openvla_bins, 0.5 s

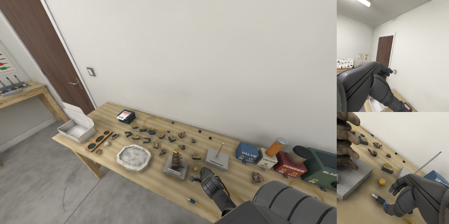R 189 377 653, -11 75 66, 42 -56 71, 29, tips 13 19 104, 20 60 105, 5 60 105, -8 34 55, -17 33 50. L -408 -109 173, 40 -5 91, 74 61 -29, 81, tips 13 10 103, 18 -89 104, 3 -89 105, -11 -90 102, -24 -88 86. Base. Head -24 38. Camera 1597, 0 -78 -62

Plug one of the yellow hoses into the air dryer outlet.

128 143 143 128 128 128 91 128 128 128 128 128 128 128 128 128 128 128 128 128 128 128 128 128 128 128 128 128 255 128 128 128 128 128 128 128 128 128 128 128 128 128 128 128 128 128 128 128 128
